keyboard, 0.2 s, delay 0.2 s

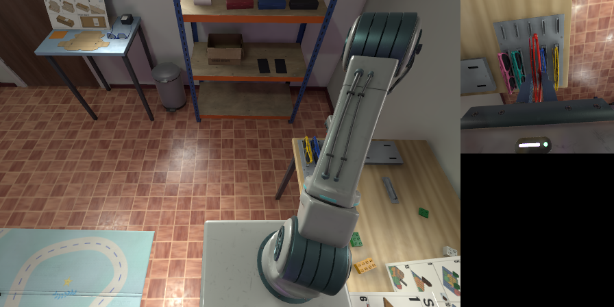R 407 710 519, 0 100 0, -100 0 4, 15. Base. Head 0 57. Camera 869, 0 84 54, 100 0 0

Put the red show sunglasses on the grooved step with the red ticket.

> x2 B -21 0 -0.1
